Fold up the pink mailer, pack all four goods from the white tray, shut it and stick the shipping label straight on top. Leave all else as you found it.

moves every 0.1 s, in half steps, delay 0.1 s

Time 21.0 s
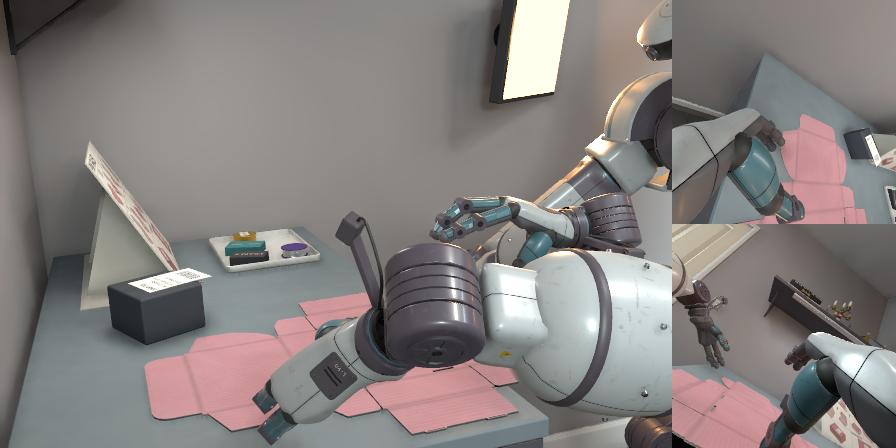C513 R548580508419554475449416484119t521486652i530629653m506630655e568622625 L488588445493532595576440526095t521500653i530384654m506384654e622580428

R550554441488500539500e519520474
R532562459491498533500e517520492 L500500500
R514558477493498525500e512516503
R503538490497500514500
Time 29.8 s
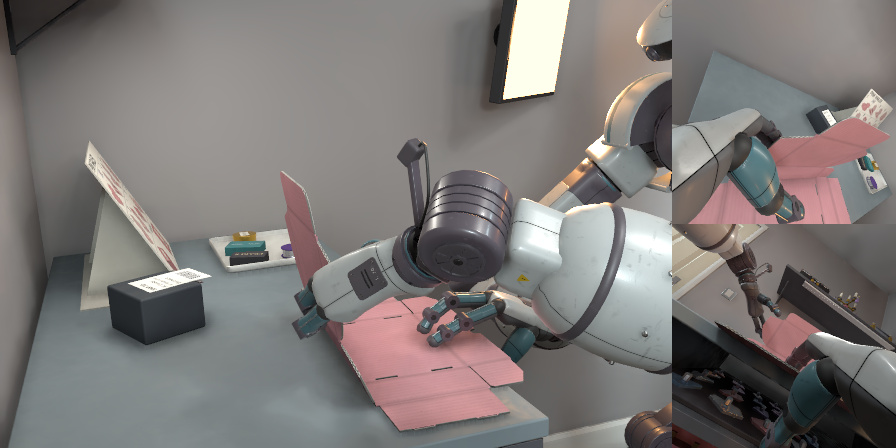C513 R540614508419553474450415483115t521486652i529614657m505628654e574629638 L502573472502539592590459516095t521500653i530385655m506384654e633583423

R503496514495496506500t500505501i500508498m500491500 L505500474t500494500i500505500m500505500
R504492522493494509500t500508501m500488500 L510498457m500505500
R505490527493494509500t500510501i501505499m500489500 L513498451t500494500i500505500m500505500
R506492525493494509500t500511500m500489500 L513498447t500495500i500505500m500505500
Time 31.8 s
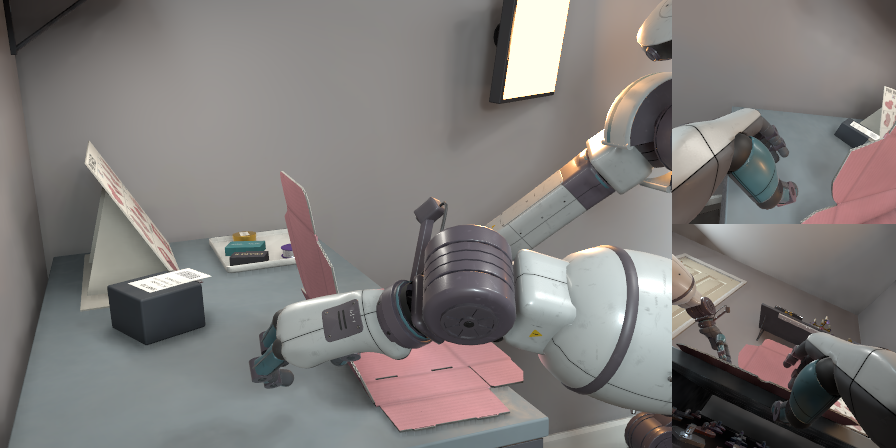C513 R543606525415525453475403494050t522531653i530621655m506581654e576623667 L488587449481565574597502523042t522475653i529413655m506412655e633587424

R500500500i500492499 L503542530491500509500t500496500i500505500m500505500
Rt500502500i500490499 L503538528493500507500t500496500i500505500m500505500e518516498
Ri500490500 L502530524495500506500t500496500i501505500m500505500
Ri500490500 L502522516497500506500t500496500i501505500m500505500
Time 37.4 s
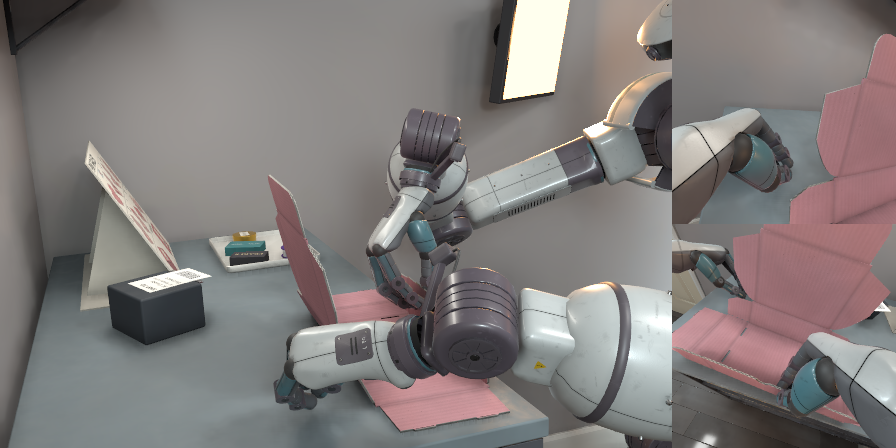C513 R529593522535592482407530477000t520549653i528566654m506569653e551591638 L488599457474569568596514524000t521451653i530436654m506437654e639593424

Ri501483492
R500512500 L502502502
R500516500 L517510510500498500500
R500520500 L536516518500496500500
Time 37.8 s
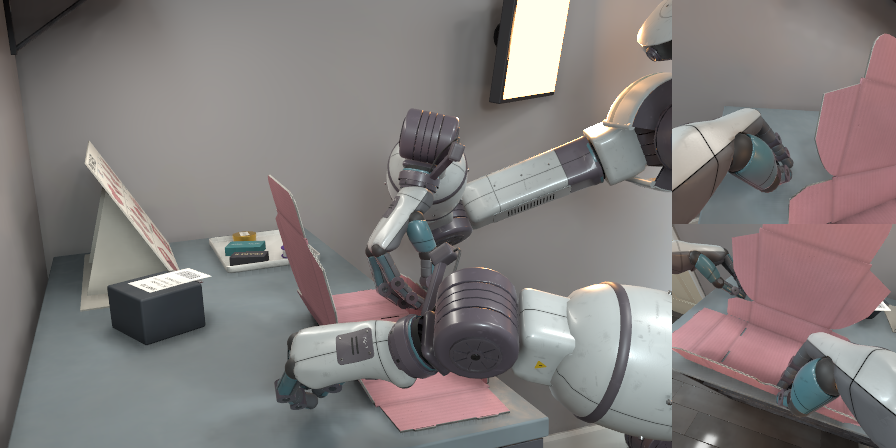C513 R529593522534592482407530477000t520549653i528566653m506569653e551591638 L489599458473569568596514524000t521451653i530436654m506437654e639594424

R500522500502500498500 L554510518
L563498512
L561490516
L556484526e555474475
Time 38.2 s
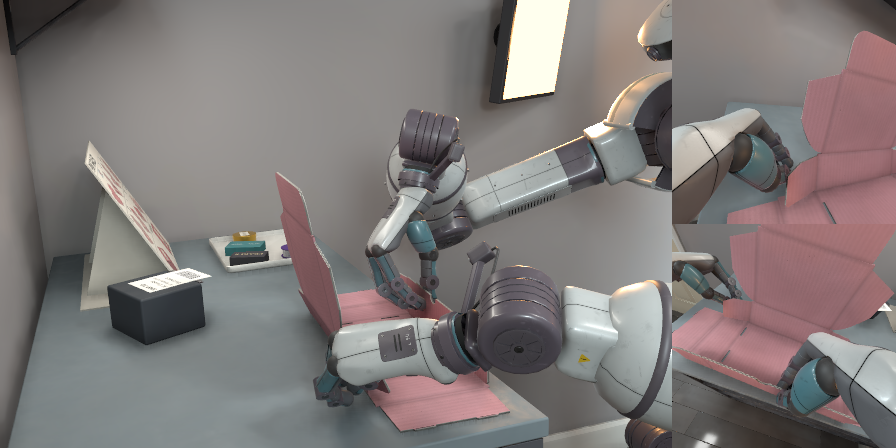C513 R529594522535592482408530477000t521549653i528565653m506568653e551591638 L501599461472569567596514526000t521450653i530436654m506437654e651593419

L548478537500502502500
L541478548498502504500
L528484559497500512500
L516488564496500520500t501494498i499505498m500501499
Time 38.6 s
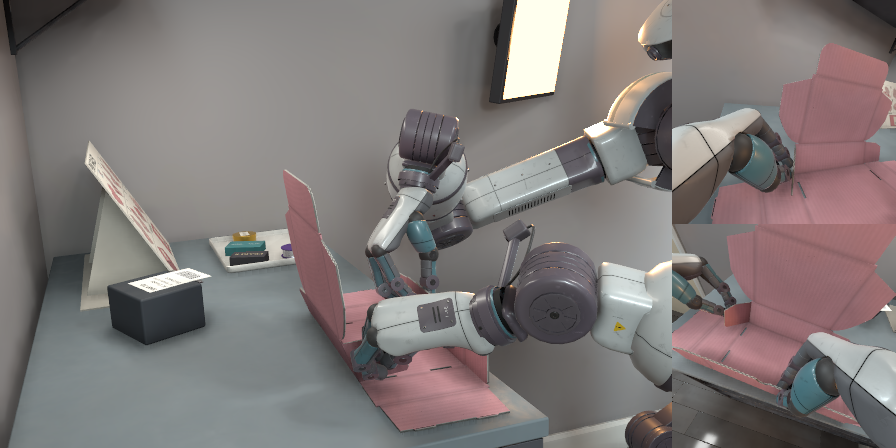C513 R529594522535592482408530477000t521549653i528565653m506568653e551591638 L511594470470569566595517525000t521450653i530435654m506437654e661589415

L499496566496502524500t502484494i499512495m500505498
L486504563494502523500t504473489i499519492m501508496
L474512554496502522500t505472488i499520491m501508496
L472514539496500518500
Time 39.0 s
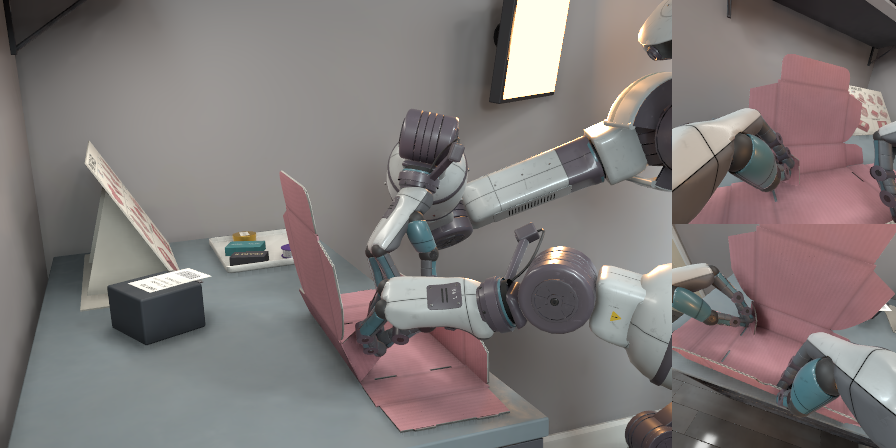C513 R529594522535592482408530477000t521549653i528565653m506568653e551591638 L510593483459566563591534524000t521446651i535440653m506439653e662593416

L480510520499500512500t504476489i494514493
L491504507500500504500t505479490i499515493m500506497
Lt505486494i501511495m500504498
L504504498500500498500t503494497i499506498m499501500
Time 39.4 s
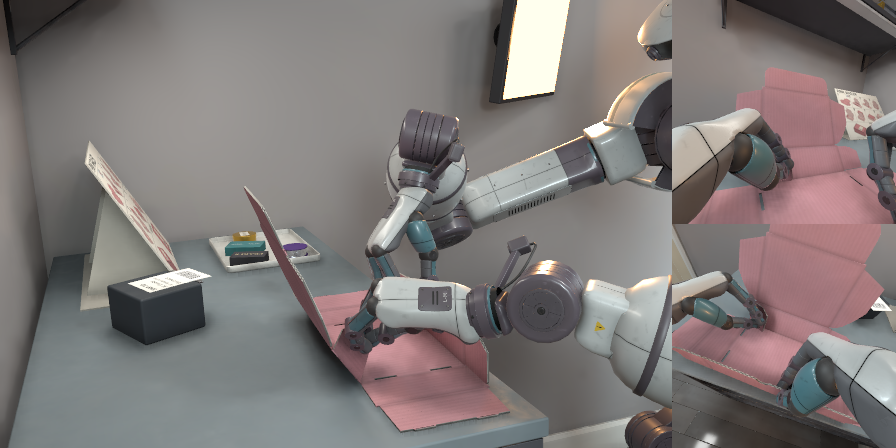C513 R529594522535592482408530477000t521549653i528565653m506568653e551591638 L507594487454563562588541523000t519444651i532439654m506438653e660598419

L531508489503500490500t501502500i498500500m499498501
L563512478506500481500t501506500i499497501m499497501
L580512466507500475500e572430461
L583510454507500473500m500498501
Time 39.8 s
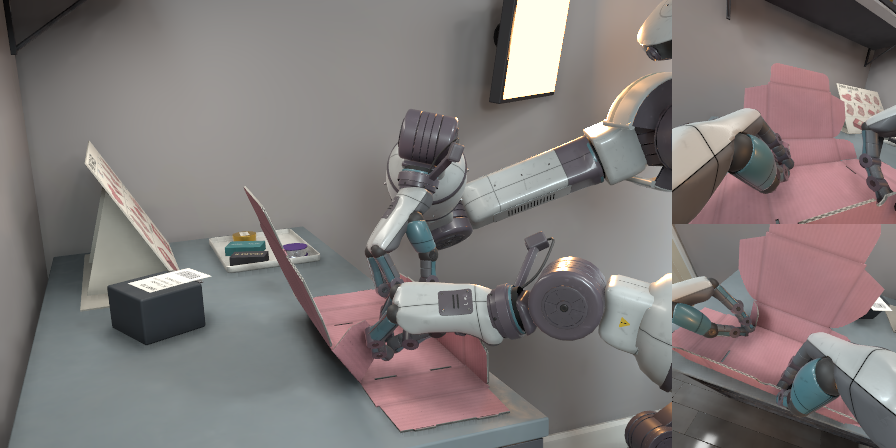C513 R529594522535592482408530477000t521549653i528565653m506568653e551591638 L514596485459565564591534524000t518447651i531438654m505437654e666594416

L567506433507500471500
L553502415507502471500t502490497i500507497m501504498
L550500407507502473500t503478492i499515493m501508496
L557500415507502475500t504473489i498518492m501510495
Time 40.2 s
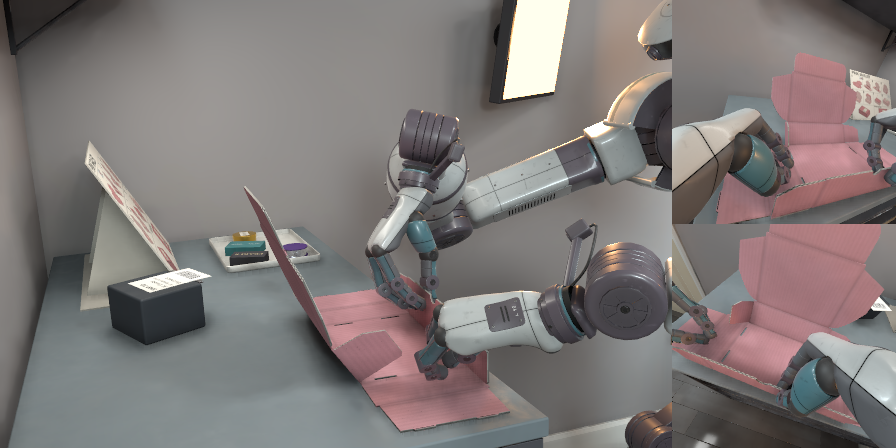C513 R529594522535592482408530477000t521548653i528565653m506568653e551591638 L531597469474569567596512525000t520449650i532437654m505437654e680578410

R500520500 L573498453506500483500t503482493i498512494m501506497
L589498493503500490500t502492497i496505498m501503499
L595496518t500504501i496496502m501500500
L584496529t499511503i498494503m500498501
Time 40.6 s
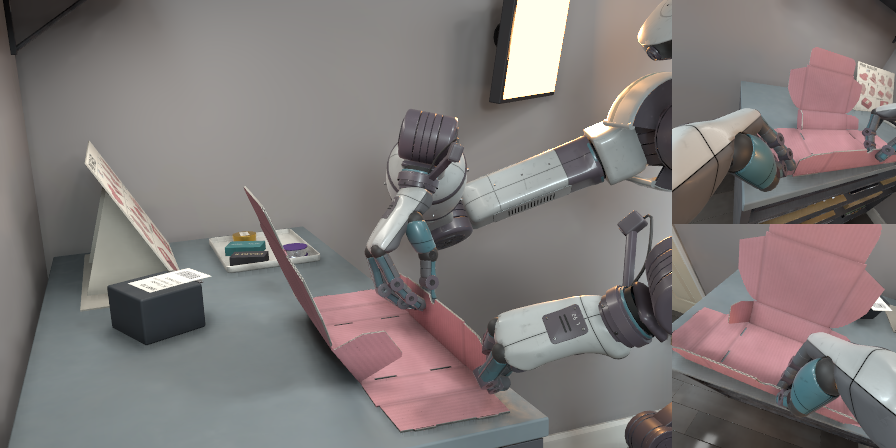C513 R529594522535592482408531477000t521549653i528565653m506568653e551591638 L549597462481569570597501526000t520440648i533441653m505437654e695558407

L541502546t500511503i499495502
L500508558t500511503i501495502
L486510541m500498501
L491504513t499511502m499498501
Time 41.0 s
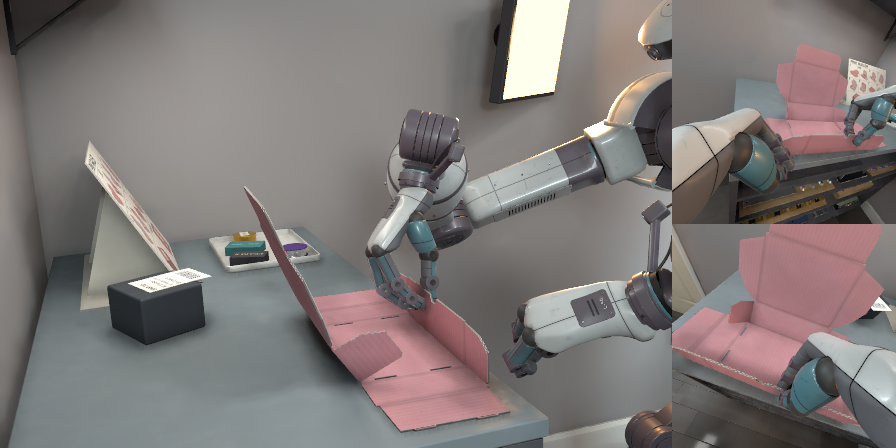C513 R529594522535592482408530477000t521549653i528565653m507568653e551591638 L556597472481569570597500526000t519442648i532439654m505437654e701541408

Lt499509502i501497501m499498501
Lt500498500i500503499m500501500
L498502500t503484495i498511495m501505497
Lt505473489i497518491m502509495
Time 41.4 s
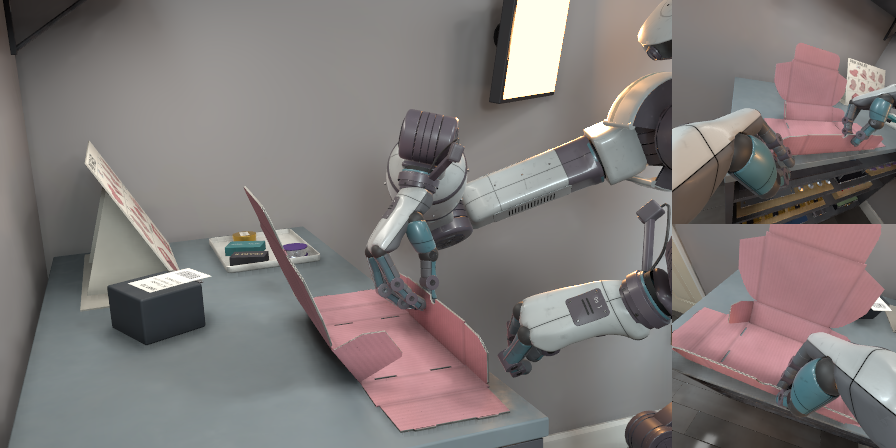C513 R529594522535592482408530477000t521548653i528565653m506568653e551591638 L556597472481569570597500526000t518450650i533436655m504436655e700544407

Lt504476490i497516492m501509495
L496504500t503485494i497508496m501506497
Lt501497499i497499501m501503499
Lt500505502i497495503m501501500
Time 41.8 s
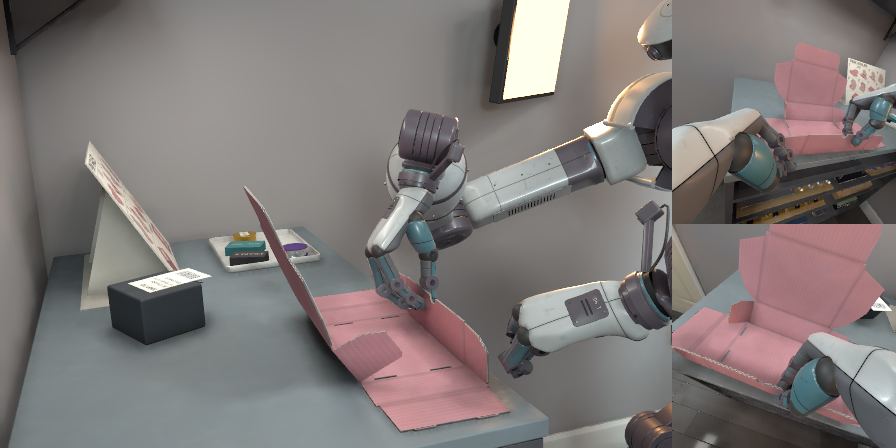C513 R529594522535592482408530477000t521548653i528565653m506568653e551591638 L556597472481569570597500526000t520438647i535444651m504437653e700545407

Lt499512504i498493503m501499501
Lt499512504i500494503m500499501
L487502505t499512503
L468504515
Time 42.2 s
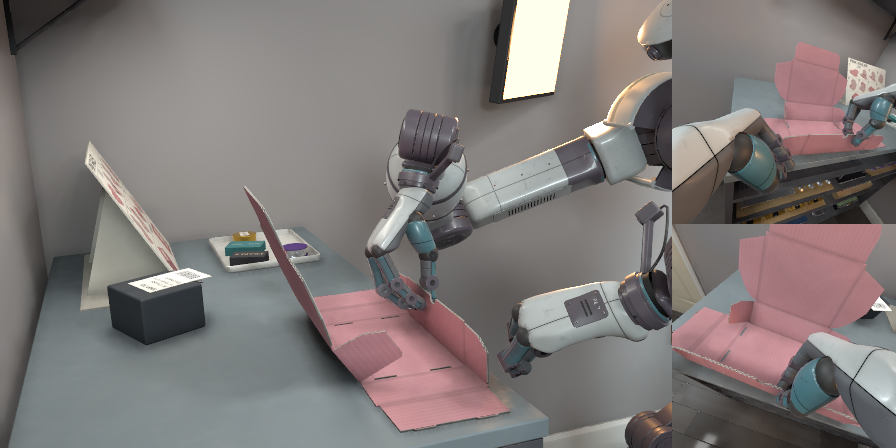C513 R529594522535592482408530477000t521548653i528565653m506568653e551591638 L555597472481569570597500526000t519441647i533439654m505437654e700545407

L449506511i502495502m500498501e458610500
L432504495i501497501e441618506
L425502490t500498499i500503499m500501499e433610511
L424504500t503484495i498512495m501505497e420598518
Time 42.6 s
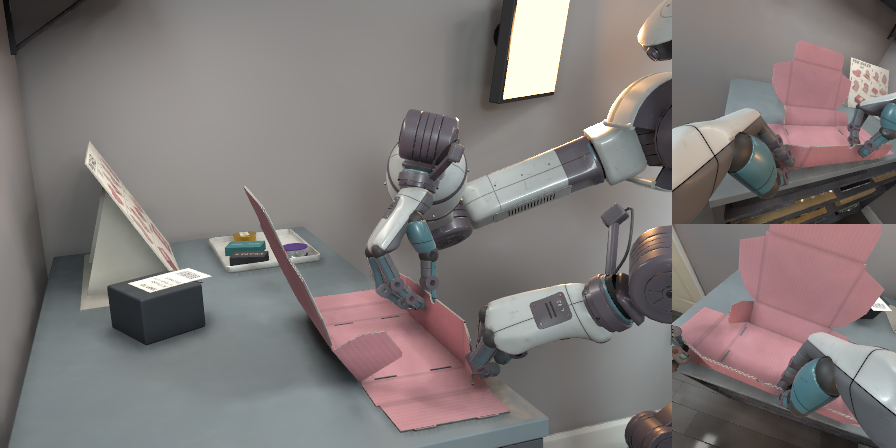C513 R529594522535592482408530477000t521548653i528565653m506568653e551591638 L544598473482569570597500525000t518451650i534435656m505436655e691565407

L428504519t505474489i497517491m501509495
L436502538t504478491i498511494m501507496
L446500555t503488495i498502498m501505497
L457502566t501498500i499495502m501502499
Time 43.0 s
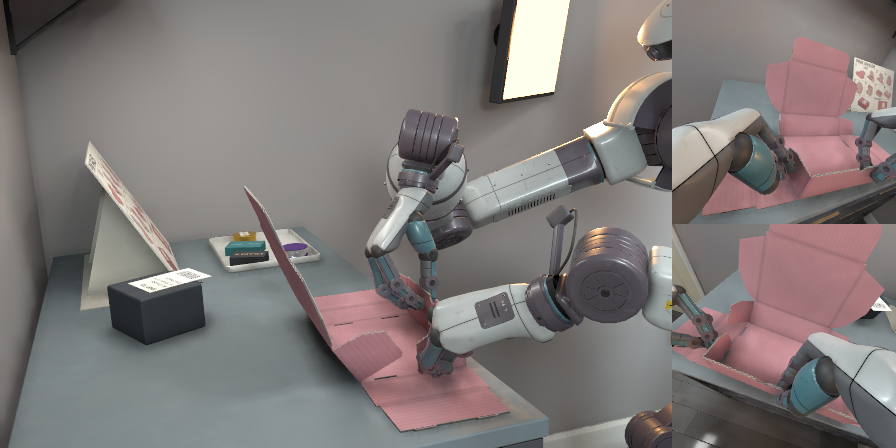C513 R529594522535592482408530477000t521548653i528565653m506568653e551591638 L530598479482569570597500525000t519441647i534447651m504437654e675584412

L469502565t500506502i499492503m501500500
L478502558t500510503i499494503m500501501
L488502541t500510503
L494502521i501496502m500501500
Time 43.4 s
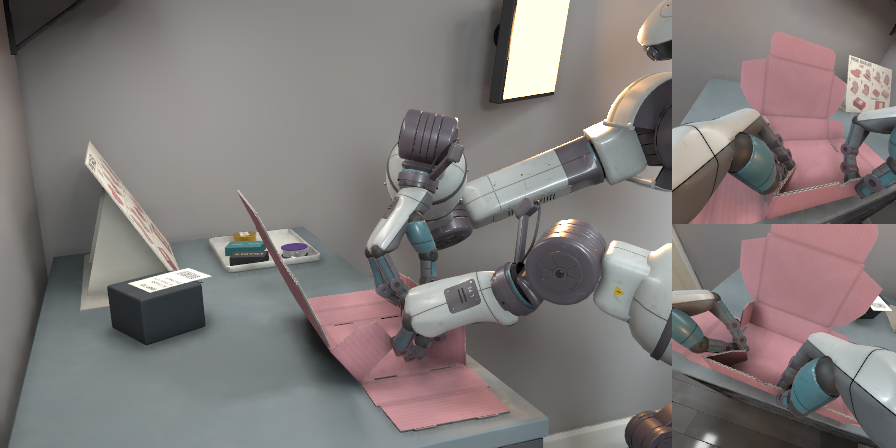C513 R529594522535592482408530477000t521548653i528565653m506568653e551591638 L524598492482569570597500525000t518444648i533439654m505436655e663592416

Lt501502501i499500500
Lt502498500i499502499m501501499
L495488493t502496500m501501499
L490460481t502495500i499503498m501502499
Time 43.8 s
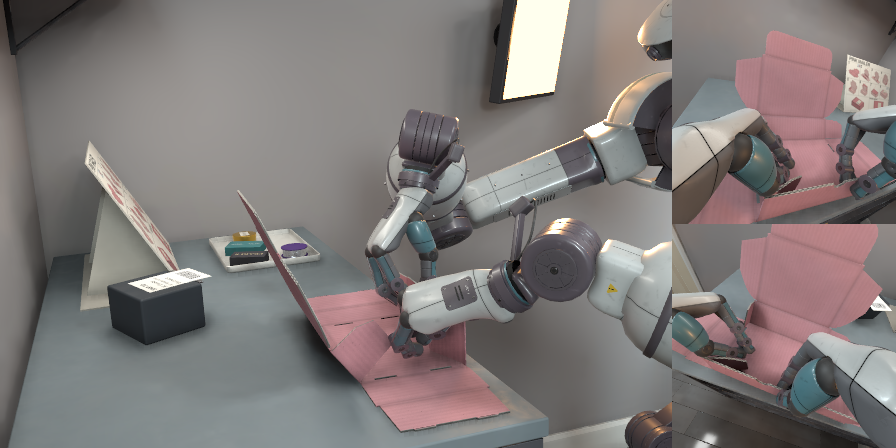C513 R529594522535592482408530477000t521548653i528565653m506568653e551591638 L524598493482569570597500525000t518449650i533438655m505436655e661593417

L496438463t502495499i498504498m501502498e497466488
L514432445t503494499i498505498
L528452426t503493499i498506498m500503498
L533484411t503493498i499507497m500504498
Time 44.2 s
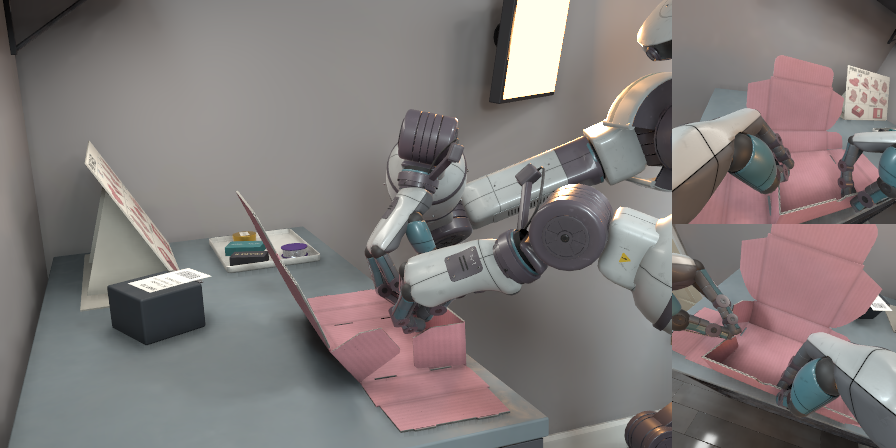C513 R529594522535592482408530477000t521548653i528565653m506568653e551591638 L525585484482569570597500525000t519447650i531437655m506436654e662587414

L534508405t503492498
L536518405t504491498i498509496m501505498
L543524410t504490497
L551532417m501505497
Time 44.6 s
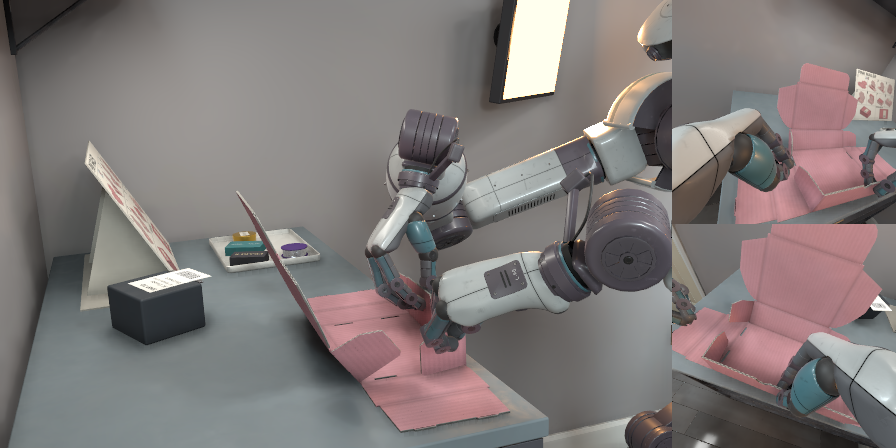C513 R529594522535592482408530477000t521548653i528565653m506568653e551591638 L533586464481569570597501525000t519446651i531437654m506436655e676578410

L554536423t503497498i500505498m500503498
L553540431t502504501i501500500m500501500
L544542442t502505501
L528546459
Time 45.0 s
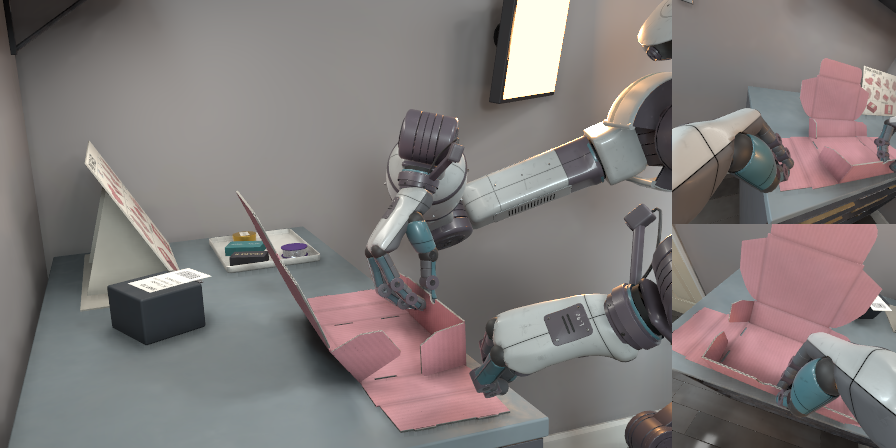C513 R529594522535592482408530477000t521548653i528565653m506568653e551591638 L545594448481569570597501526000t519447651i531436655m506436655e693563407

L513540475
L503522488t501501500m500500499
Lm500500499
Lt501496499i499503499m500501499
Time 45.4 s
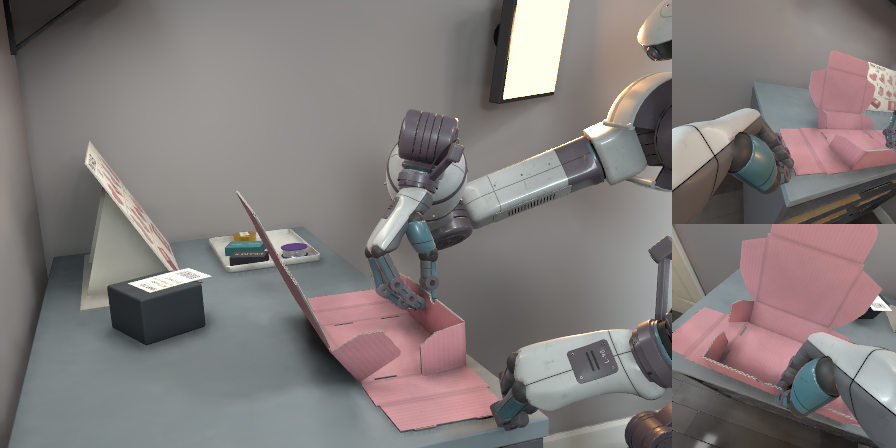C513 R529594522535592482408530477000t521548653i528565653m506568653e551591638 L548600443481569570597501526000t520450652i531436655m506436654e697555407

Lt501494498i499505498m500502499
R500508500e497490508 Lt501495498i500503498m500500499
R496486498e487458513 Lt501509501i501490501m500491501
R492460497e483446506 L500500502t501525502i501474502m500478501
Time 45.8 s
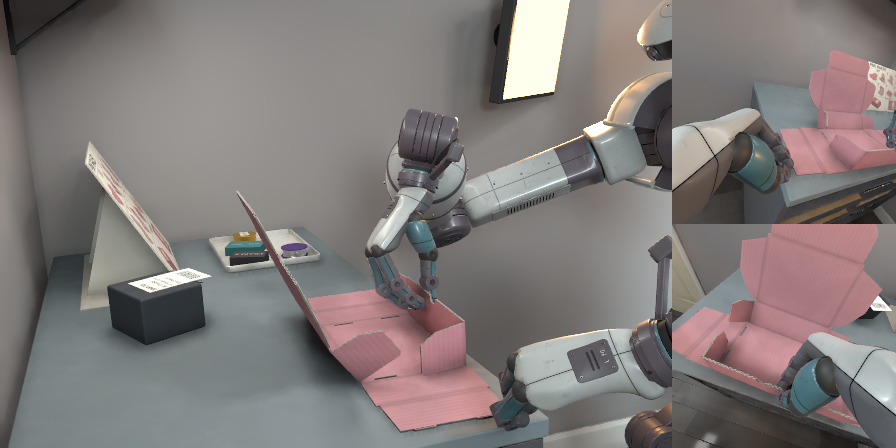C513 R529593522535592483408531477000t520549653i528565653m506568653e550590639 L548600443481569570597500526000t520449651i531436654m506436654e697555407

R488436499e482444496 Lt501527502i501468502m500473501
R488432497e482436498 L502500500t500523501i499479500m500481500
R490440497e484434502 Lt500511500i498490499m500488500
R492456497e490454501 L501502512
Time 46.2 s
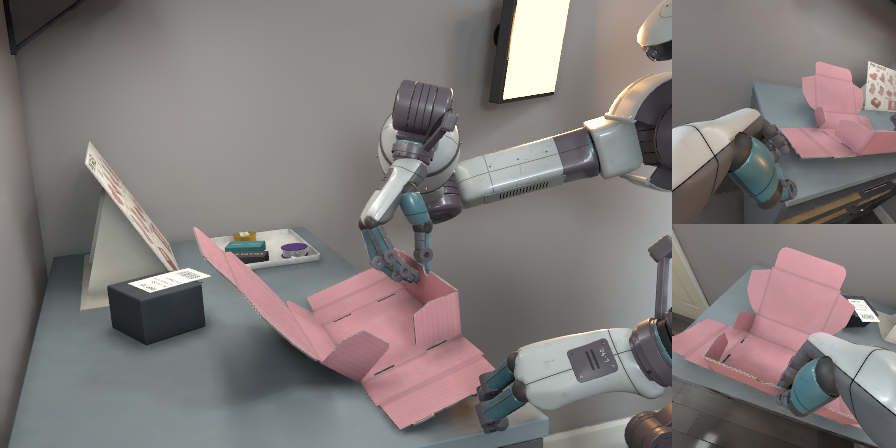C513 R527581521535592483408531477000t520549653i528566653m506568653e546577639 L548600443481569570597500526047t520476653i532407656m506410655e697555407

R496480500 L506502539t501501500i499500499
L510500561
L511500567
R504514502498500504500 L511500553
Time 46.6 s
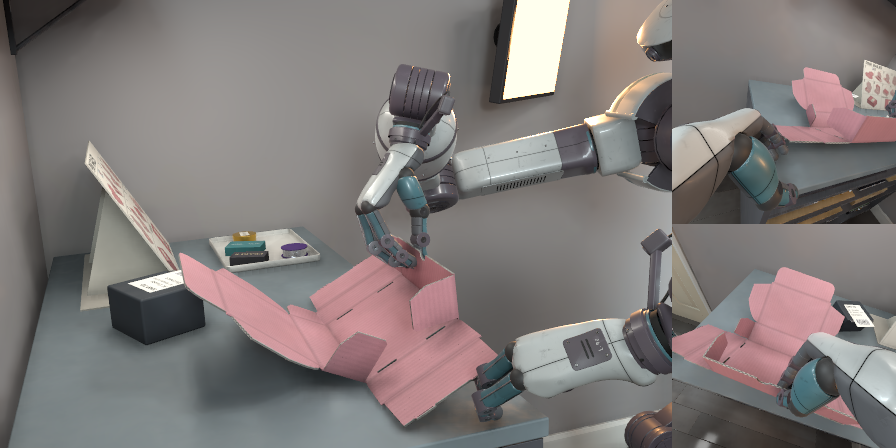C513 R526576521535592483408531478000t520549653i528566653m506568653e545571639 L549600450481569570597500526052t521478653i530406655m506406655e698552407

R514540503495500514500 L506500525i500499500
R520564504494500519500
R524574504494500523500
R523570506494500523500 L498498500498506504500
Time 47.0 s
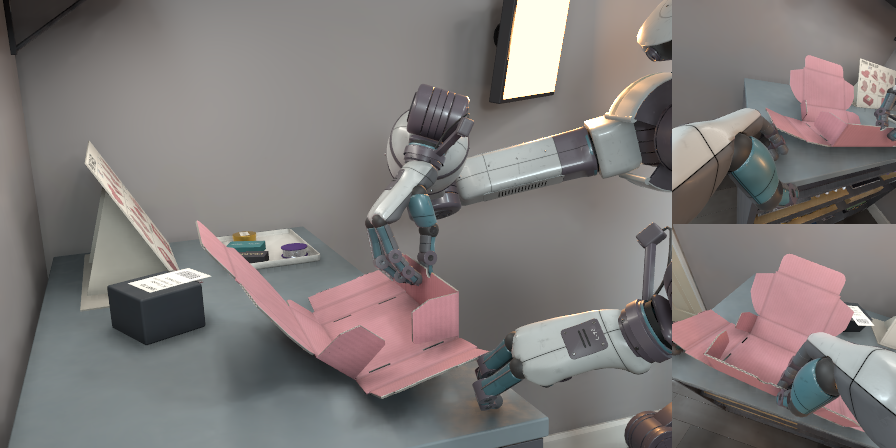C513 R528584521527594480405522477000t520549653i528566653m506568653e547576643 L550600457481569570597500526052t521478653i530406655m506406655e698550407

R521558506496500520500e515534532 L500494496493518511500
R514540503497500512500e510518521 L501488494490526519500
R506520501e505510509 L498482496490530521500
L494482499490530521500e484556502
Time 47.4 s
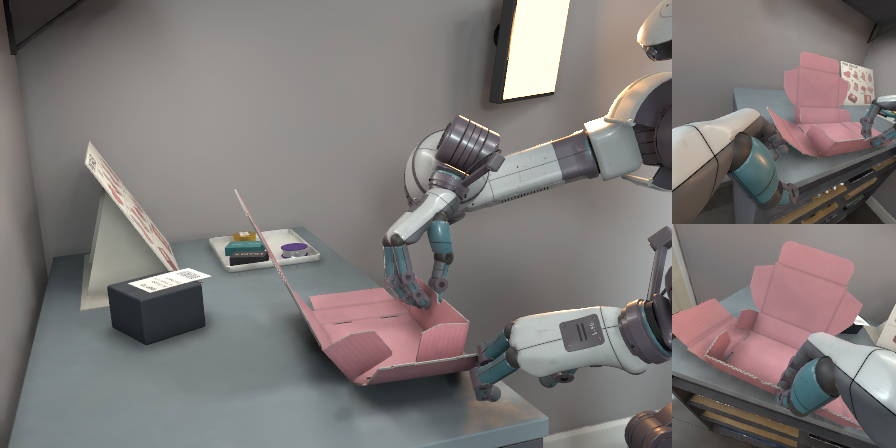C513 R531594522512596476403506477000t521549653i528565653m506568653e550583650 L550599457483571568598509515052t521478653i530406655m506406655e698553407

L490480499490530521500e479564504
L488480503490530519500e473570505
L485480505490530519500e463576508
R496518498503500490500 L481480504490530521500
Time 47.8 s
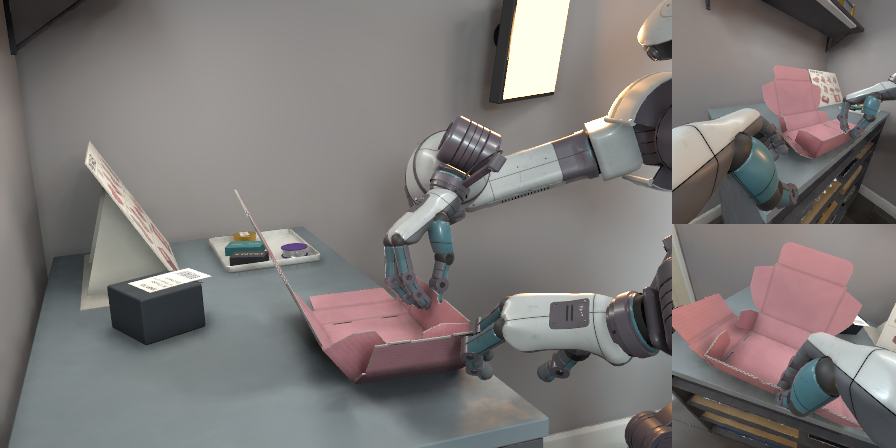C513 R532594522511596475403505476000t521548653i528565653m506568652e550584650 L549594457487575565596526489052t521478653i530406655m506406655e694566408

R488518497506500479500 L477480506490530521500
R484520494509500469500 L475482508490530519500
R483520494510500463500 L475484509488530519500
R486520495509500469500 L475484511488530521500
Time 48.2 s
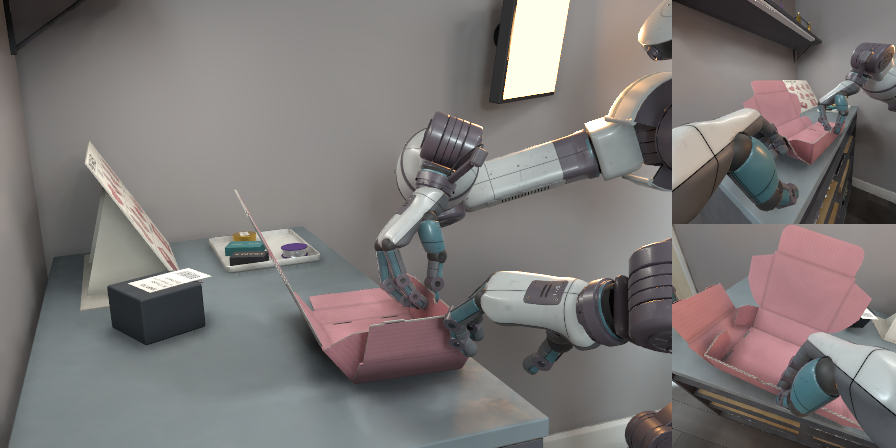C513 R530594522525595479405520477000t521548653i528565653m506568652e549583647 L545589458489578562586539466052t521478653i530406655m506406655e683581411

R494520497506500483500 L473484513490530521500
R500518498 L473484513490530519500
L472486515490530519500
L472486517490530521500e428516519
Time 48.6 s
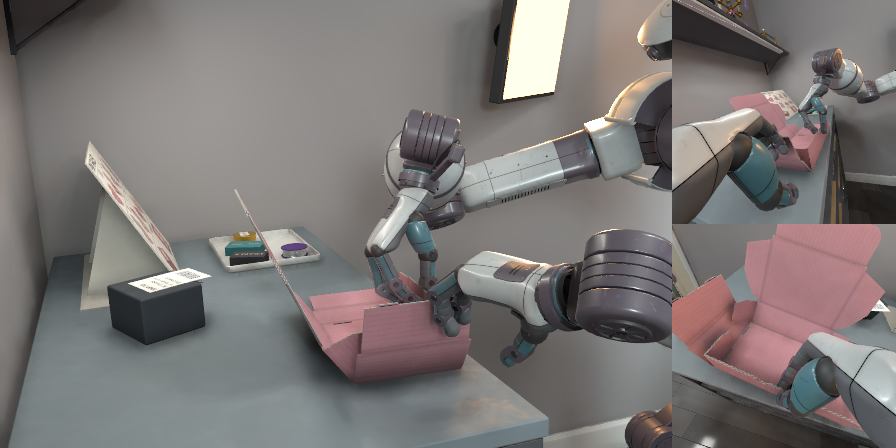C513 R529594522533592482407529478000t521548653i528565653m507568652e548582644 L540586461490581558571547447052t521478653i530406654m506406655e668591415

L470488519488530521500
L470490519488530519500
L469492523488530519500
L468494523490530521500
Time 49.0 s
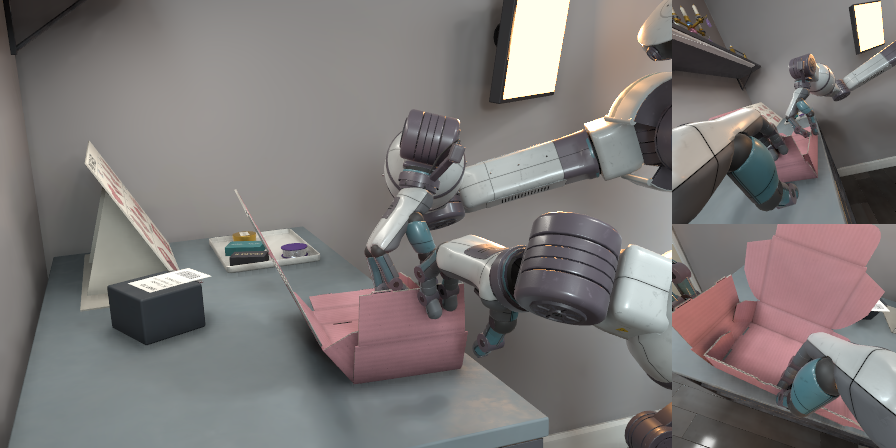C513 R529594522533592481407529478000t521548653i528565653m507568652e548582644 L534583465489584553546551428052t521478653i530406655m506407655e653594419

L467494525490530521500
L469496531490524517500m500499500
L473498544493514509500
L478506554496506504500e472504515
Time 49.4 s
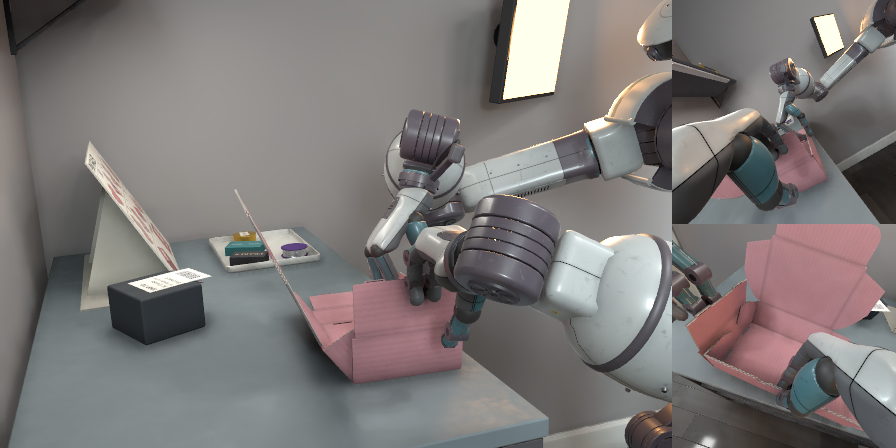C513 R529594522533592481407529478000t521548653i528565653m507568652e548582644 L528582470487586549526551418052t521478653i530406655m506407655e638595425

L482520554m500498499e485510513
L485536549496500498500i500499500m500499500e491512511
L486546539490500497500
L489540527488500497500i500496501
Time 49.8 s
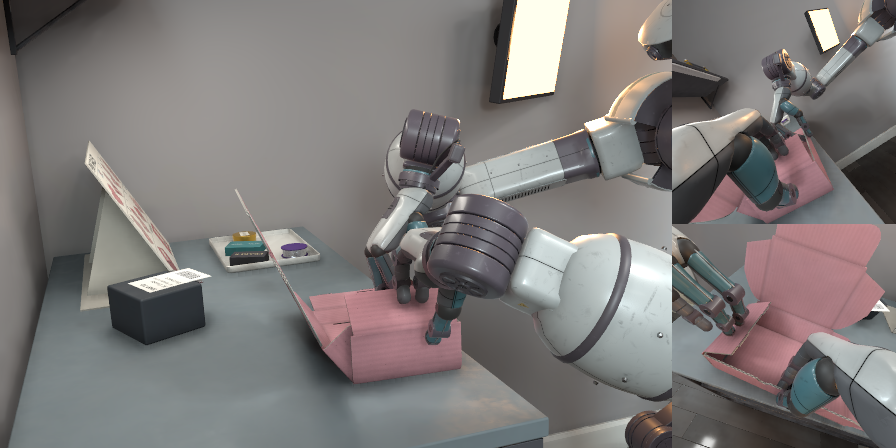C513 R529594522533592482407529478000t521548653i528565653m507568652e548582644 L525586482488588547522548415051t521478653i530409654m506405654e634597428

L495526514
Li500497501
hold
hold
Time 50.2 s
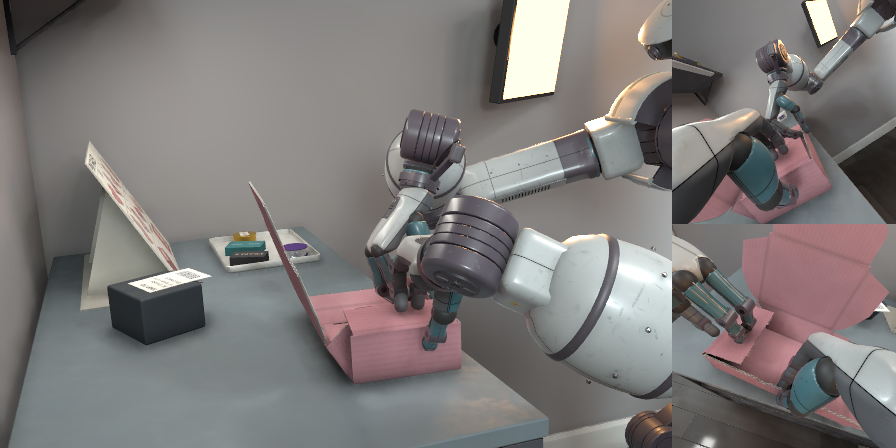C513 R529594522533592481407529478000t521548653i528565653m506568652e548582644 L524588484488589544523545414052t521478653i530405655m506407653e633597429

R502514498t502517494i501491497m500496499 Lm500498502
R502510498500500498500t500502500i500499500m500499500
R500506498t500499500i500501500m500501500 Lm500497502
R500498500 Li500500499
R497470514t500500499i500501500m500502500 Lm500496503
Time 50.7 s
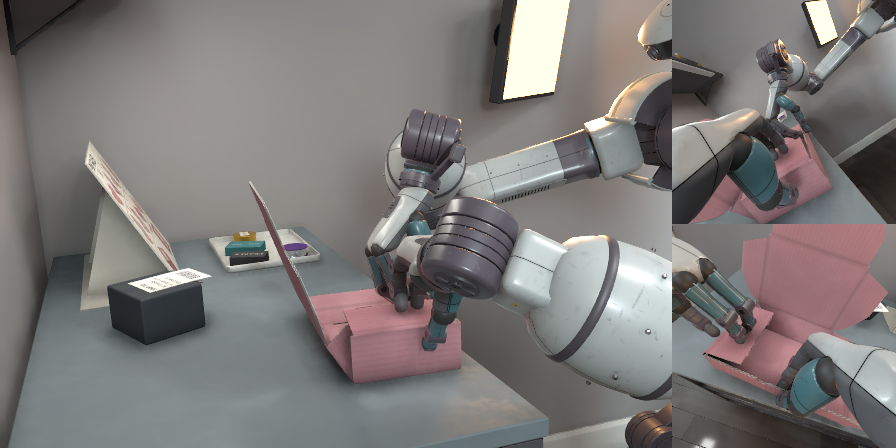C513 R529594522533593481407529478000t520546654i528566653m506568653e548582644 L524588484488589544522546414052t521478653i530404655m506407653e633597429

R491438527500500500500t500500499e491460513 Li500501499
R481412530502500504500t500496500i499503500m500504500 Li500501500
R470406521503500508500t501491500i500510500m500509501
R456410500505500515500t501488501i501514501m500513502 Lm500500501
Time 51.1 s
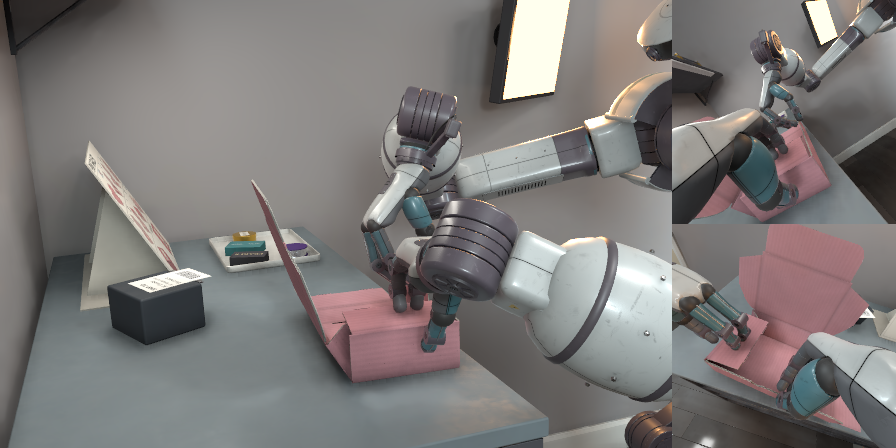C513 R528585525533593481407528478003t520546653i528568653m506570653e547575646 L524589484488589544522546414053t521478653i530405654m506404655e633598429

R446418480506500521500t501487500i502515501m500514501 Lm500500501
R441420472506500523500t500488500i502514501m499513501e488428465
R441420472506500523500t500491500m499509500e490424463 Lm500501501
R441418472506500525500t500494500e494428463
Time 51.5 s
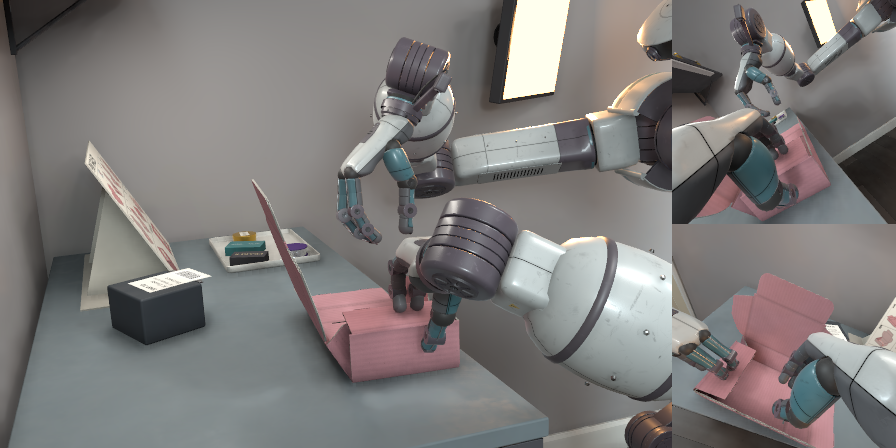C513 R516564524520597485404516479034t521531653i529585654m506586654e544561640 L524589484488589544523545414053t521478653i530406654m506404655e633597429

R441420472506500525500m500501500e496430459 Lm500502500
R441420472506500525500i500501500
R437426471506500525500 Lm500502500
R427438470506500525500 Lm500503500
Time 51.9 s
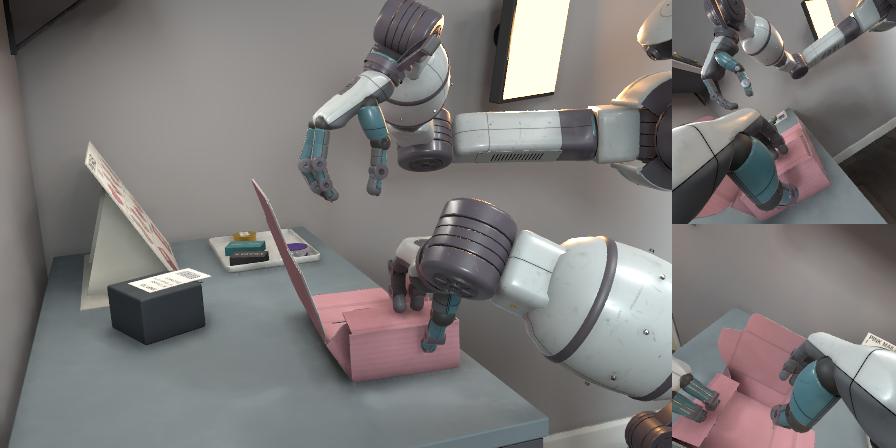C513 R503546518503599490402501479045t521526653i530590655m506591654e543545631 L524589485488589544523545414053t521478653i530406654m506404655e633597429

R416454471506500525500
R406478472506500523500e504468464
R404502476504502519500e503484468 Lm500504500
R423538482503502514500e500510482
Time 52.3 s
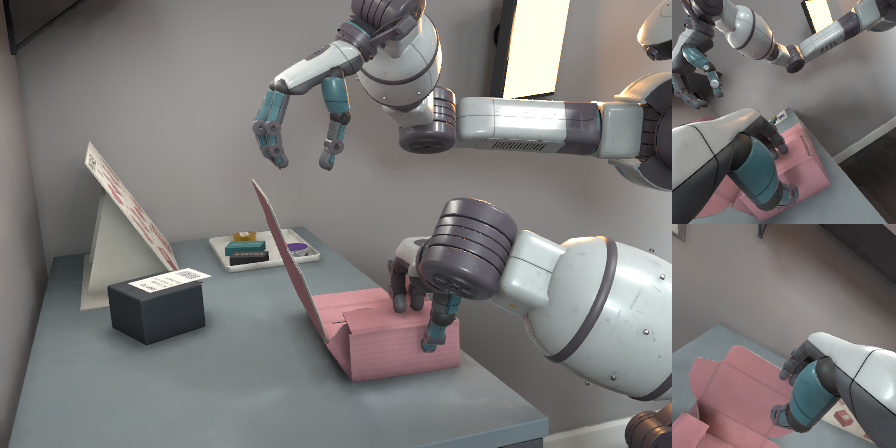C513 R488536513489599494403488478045t521525653i530590655m506591655e544536623 L524589485488589544523545414053t521478653i530406654m506404655e633598429

R449566487501500510500
R475580493 Lm500505500
R494572499
R522534504 Lm500506499
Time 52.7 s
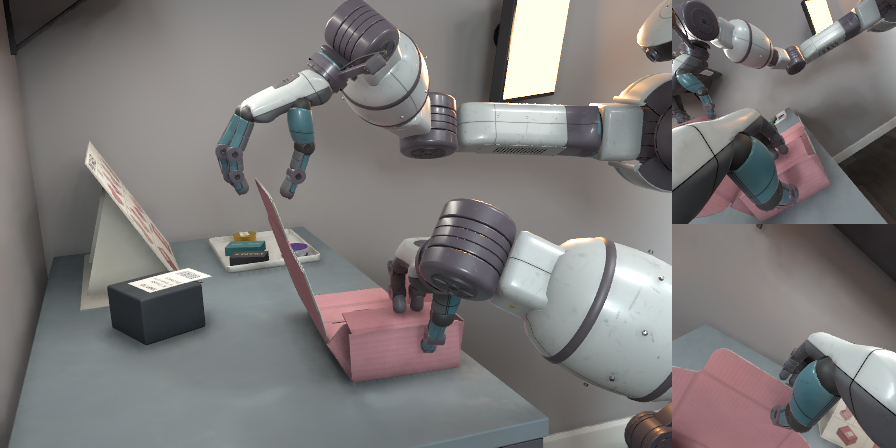C513 R473546510481598496404480479045t521525653i530591655m506591655e543540620 L524589485488589543522545414053t521478653i530406654m506404655e633598429

R543498508e499502526
R557478512e501490530 Lm500507499
R563480512500500500500e500492522
R563486512e500496522
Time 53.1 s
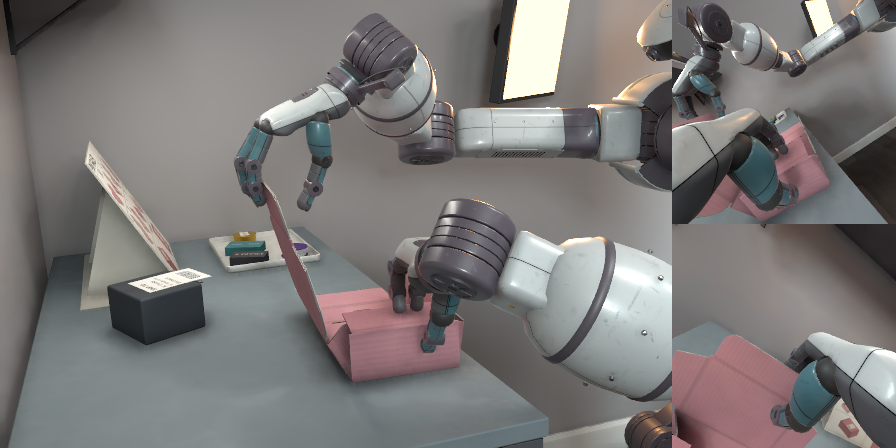C513 R481548512479598495405479479045t521525653i530591655m506591655e543543625 L524589485488589544522545414053t521478653i530406654m506404655e633598429

R563488512
R563490512 Lm500506499
R565496513
R565502515e500500516
